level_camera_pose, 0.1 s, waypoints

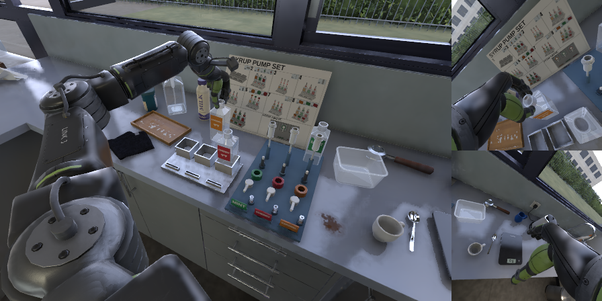R 491 209 208, 0 100 0, 74 0 67, 96, tips 15 -12 123, 21 106 124, 4 106 125, -13 107 122, -28 104 102. L -19 364 665, 0 100 1, -47 1 -89, 21, tips 15 -27 124, 24 -64 126, 6 -63 125, -10 -43 56, -22 -42 51. Base. Head 48 41. Camera 581, 0 66 75, 100 0 0
R623552302500600500574500567096t500500500i500500500m500500500r500500500l500500500 L495591416500600501453501411021t500500500i500500500m500500500r500500500l500500500 B500500500 E500500

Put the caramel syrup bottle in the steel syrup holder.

L477591413500600500453500412006t502481494i498511497m500506498l501501501 B500500499 E496501
